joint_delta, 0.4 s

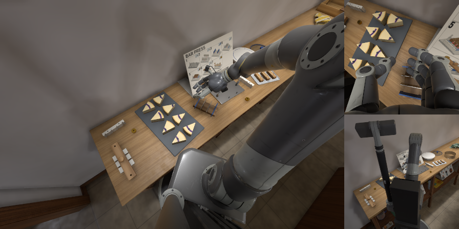R joints 5 20 10 118 24 65 -32, 489 193 158, -11 59 -80, 97 -9 -20, 30, tips 0 -28 175, 30 26 178, 0 26 178, -30 26 178. Torso joints 785. Base. Camera 1 178 755, 44 16 -88, 34 -94 0

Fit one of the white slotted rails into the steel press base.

R379497554505461421562502t500499500i500500500m500500500r500501500
